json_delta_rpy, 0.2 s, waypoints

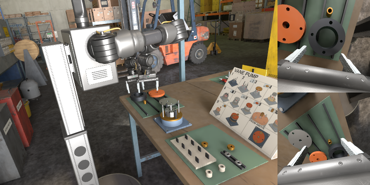R 393 30 130, 6 14 -99, -92 38 0, 110. L 401 248 63, -2 -25 -97, -99 10 -1, 110. Base. Camera -148 -1005 575, 39 85 -37, 89 -45 -11

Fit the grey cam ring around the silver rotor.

{"right": {"position": {"x": -0.4, "y": 54.2, "z": -23.2}, "rotation": {"roll": 2.2, "pitch": -1.2, "yaw": 6.0}}, "left": {"position": {"x": -0.5, "y": -0.1, "z": 0.1}, "rotation": {"roll": 0.0, "pitch": -0.1, "yaw": 0.5}}, "base": {"forward": 0.1, "left": 0.0, "turn_left": 0.0}}
